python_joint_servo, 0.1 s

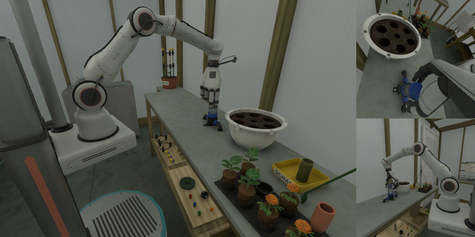R joints 10 37 73 -42 99 106, 676 -150 152, 27 22 -94, -76 -55 -34, 65, tips 21 23 176, 34 110 178, 9 110 178, -14 57 89, -31 56 82. Torso joints 500. Base. Camera -79 -722 455, 59 70 -41, 76 -65 -2
arm.servo_j([0.179, 0.650, 1.271, -0.733, 1.731, 1.848])
arm.gripper.move(0.065)
arm.move_thumb(0.021, 0.023, 0.176)
arm.move_index(0.034, 0.110, 0.178)
arm.move_middle(0.009, 0.110, 0.178)
arm.move_ring(-0.014, 0.057, 0.089)
arm.move_little(-0.031, 0.056, 0.082)
torso.move(0.500)
base.move(0.000, 0.000, 0.000)

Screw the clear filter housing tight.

arm.servo_j([0.173, 0.588, 1.371, -0.747, 1.530, 1.490])
arm.move_index(0.034, 0.109, 0.178)
arm.move_middle(0.009, 0.110, 0.177)
arm.move_ring(-0.014, 0.056, 0.092)
arm.move_little(-0.030, 0.057, 0.083)
